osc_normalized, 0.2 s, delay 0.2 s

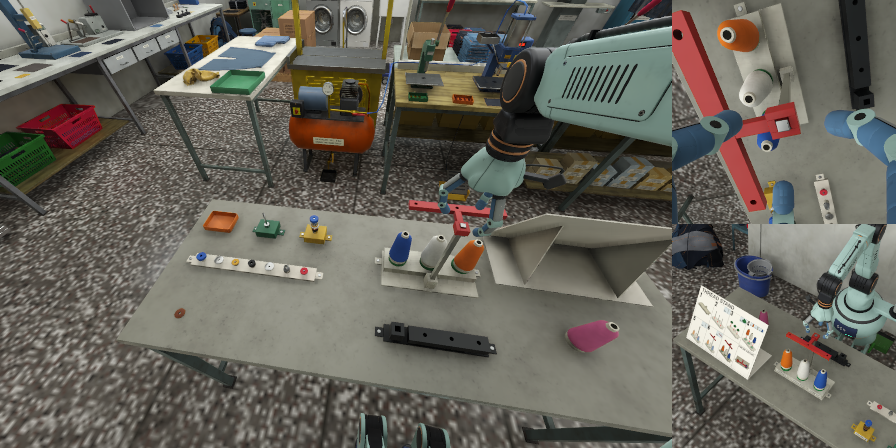R 437 6 1112, 3 -3 -100, -71 70 -4, 69, tips 0 -43 146, 37 21 147, -37 21 146. Base. Camera 52 222 1483, 65 10 -76, 15 -99 0

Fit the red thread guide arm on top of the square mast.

[-0.185, 0.000, 0.040, 0.000, 0.000, 0.000, 0.02, 0.000, 0.000, 0.000, 0.000, 0.000, 0.000, 0.000, 0.000, 0.000, 0.000, 0.000, 0.000]
